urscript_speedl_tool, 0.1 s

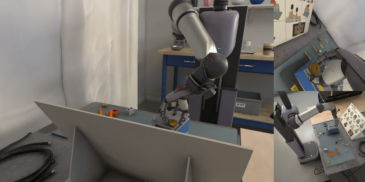R 114 274 550, 0 100 0, -93 0 37, 29, tips 12 19 104, 19 60 106, 5 61 105, -8 34 53. Base. Camera 1146, 0 31 95, 100 0 0

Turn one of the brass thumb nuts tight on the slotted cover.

speedl(in_tool([0.002, 0.001, -0.049, 0.00, 0.00, -0.79]), a=5)
rq_move(165)
set_thumb([0.000, 0.000, 0.000])
set_index([0.000, 0.000, 0.000])
set_middle([0.000, 0.000, 0.000])
set_ring([0.000, 0.000, 0.000])
set_base([0.000, 0.000, 0.00])
